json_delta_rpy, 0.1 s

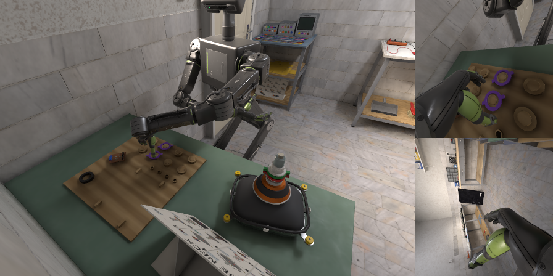R 15 256 173, -93 11 34, -12 80 -59, 96, tips 15 -12 123, 21 106 124, 4 106 125, -13 107 122, -28 104 102. L 549 79 66, -1 -2 -100, 34 94 -2, 82, tips 15 2 124, 24 -95 125, 6 -95 125, -10 -41 66, -22 -39 59. Base. Camera 753 774 650, -47 -63 -62, -79 62 -3

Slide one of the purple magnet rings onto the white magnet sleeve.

{"left": {"position": {"x": 0.5, "y": -0.1, "z": -6.3}, "grip": 0.78, "thumb": {"thumb_x": -0.1, "thumb_y": -6.5, "thumb_z": 0.0}, "index": {"index_x": 0.1, "index_y": 5.8, "index_z": 0.1}, "middle": {"middle_x": 0.0, "middle_y": 5.2, "middle_z": 0.0}}}
